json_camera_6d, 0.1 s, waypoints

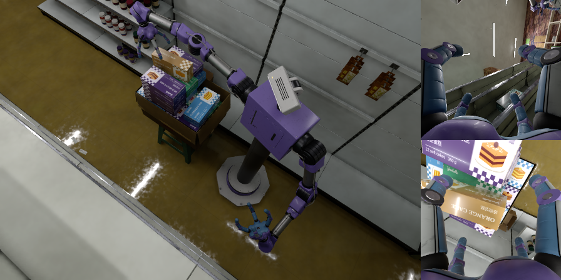R -381 -622 1741, 16 53 83, -50 -69 53, 195, tips 0 -110 179, 110 0 179, 0 110 179, -110 0 179. L 233 433 1452, -42 -78 -47, -1 -51 86, 153, tips 0 86 179, 86 0 179, 0 -86 179, -86 0 179. Camera 2510, 5 -42 -91
{"right": {"position": [-0.381, -0.622, 1.741], "rotation": [-0.854, 0.496, -0.157, -0.497, -0.685, 0.533], "gripper": 0.195, "thumb": [0.000, -0.110, 0.179], "index": [0.110, 0.000, 0.179], "middle": [0.000, 0.110, 0.179], "ring": [-0.110, 0.000, 0.179]}, "left": {"position": [0.233, 0.433, 1.452], "rotation": [0.907, -0.366, -0.206, -0.012, -0.513, 0.858], "gripper": 0.153, "thumb": [0.000, 0.086, 0.179], "index": [0.086, 0.000, 0.179], "middle": [0.000, -0.086, 0.179], "ring": [-0.086, 0.000, 0.179]}}

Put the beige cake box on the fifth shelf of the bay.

{"right": {"position": [-0.357, -0.620, 1.765], "rotation": [-0.907, 0.421, -0.009, -0.343, -0.725, 0.598], "gripper": 0.195, "thumb": [0.000, -0.109, 0.179], "index": [0.109, 0.000, 0.179], "middle": [0.000, 0.109, 0.179], "ring": [-0.110, 0.000, 0.179]}, "left": {"position": [0.233, 0.433, 1.452], "rotation": [0.909, -0.365, -0.204, -0.009, -0.504, 0.864], "gripper": 0.152, "thumb": [0.000, 0.086, 0.179], "index": [0.087, 0.000, 0.179], "middle": [0.000, -0.086, 0.179], "ring": [-0.086, 0.000, 0.179]}}
